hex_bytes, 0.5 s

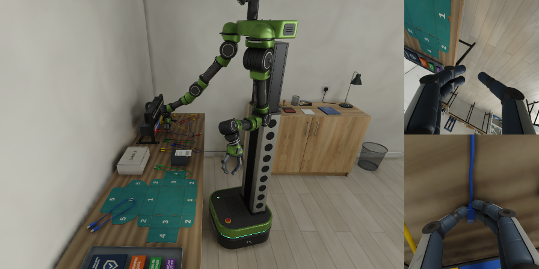R -318 909 1808, -8 100 -1, -23 -3 -97, 8, tips 0 -15 145, 12 9 146, -12 11 147. L 141 715 945, -24 88 -41, 93 33 16, 22, tips 0 20 146, 12 -19 147, -12 -19 147. Base. Camera 1706, 0 46 89, 100 1 0

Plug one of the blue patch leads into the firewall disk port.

7EF80073E7FD8057E4FFF800800800800800800800800800800800800800800800D3A800800800800800800800800800800800800
